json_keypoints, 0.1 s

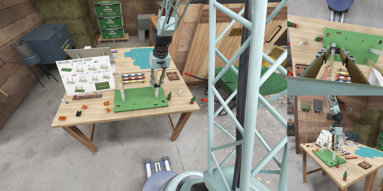R 696 136 176, 0 0 -100, -17 99 0, 44. Base. Camera 58 213 754, 66 2 -75, 4 -100 0
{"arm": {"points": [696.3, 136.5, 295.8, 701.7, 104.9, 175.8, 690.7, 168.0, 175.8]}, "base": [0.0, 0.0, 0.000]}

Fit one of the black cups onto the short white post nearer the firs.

{"arm": {"points": [696.1, 136.4, 289.3, 700.8, 109.1, 169.3, 691.3, 163.7, 169.3]}}
